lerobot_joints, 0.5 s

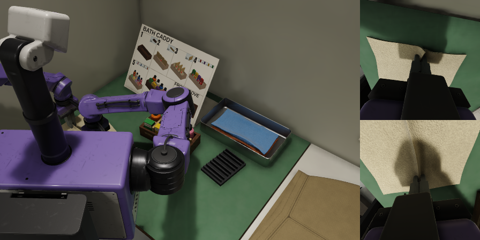R joints 83 11 76 90 -71 -89 56, 439 42 16, 0 0 -100, 77 -64 0, 5. L joints 112 19 33 83 110 56 -105, 556 182 16, 0 0 -100, 77 -64 0, 5. Torso joints 720. Base. Camera -470 -300 1062, 71 2 -70, 3 -100 0
{"right_j1.pos": 83.3, "right_j2.pos": 10.7, "right_j3.pos": 76.1, "right_j4.pos": 89.5, "right_j5.pos": -70.6, "right_j6.pos": -88.9, "right_j7.pos": 56.3, "right_grip.pos": 6, "left_j1.pos": 111.5, "left_j2.pos": 19.2, "left_j3.pos": 32.8, "left_j4.pos": 83.0, "left_j5.pos": 110.1, "left_j6.pos": 56.1, "left_j7.pos": -105.1, "left_grip.pos": 6, "t1.pos": 720.0, "forward.pos": 0.0, "left.pos": 0.0, "turn_left.pos": 0.0}

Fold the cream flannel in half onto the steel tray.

{"right_j1.pos": 86.7, "right_j2.pos": 11.3, "right_j3.pos": 76.7, "right_j4.pos": 91.5, "right_j5.pos": -66.7, "right_j6.pos": -90.8, "right_j7.pos": 57.6, "right_grip.pos": 5, "left_j1.pos": 115.2, "left_j2.pos": 20.4, "left_j3.pos": 33.2, "left_j4.pos": 85.3, "left_j5.pos": 110.1, "left_j6.pos": 58.7, "left_j7.pos": -106.0, "left_grip.pos": 5, "t1.pos": 719.0, "forward.pos": 0.0, "left.pos": 0.0, "turn_left.pos": 0.0}
